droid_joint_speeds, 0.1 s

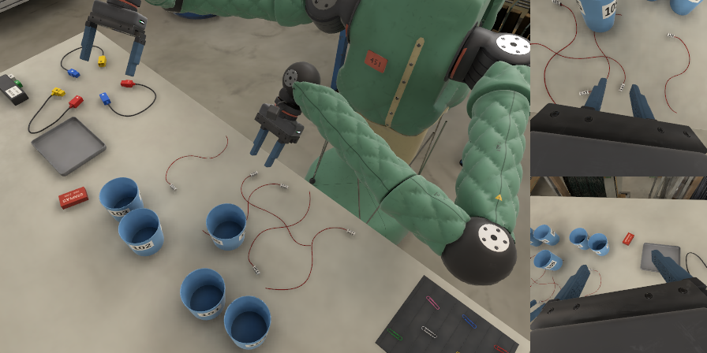R joints 49 75 -15 122 -104 83 24, 683 -484 284, 73 13 -67, 22 -97 5, 110. L joints 90 16 -86 130 -125 101 98, 568 -142 79, 61 -11 -79, -18 -98 -1, 42. Torso joints 463. Camera 1057 221 840, -47 -34 -81, -58 81 0

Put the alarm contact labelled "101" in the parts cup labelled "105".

[-0.01, 0.01, 0.01, 0.01, 0.00, -0.01, 0.01, 0.00, 0.01, -0.10, -0.03, -0.04, 0.00, 0.07, 0.06, 0.65, 0.005]
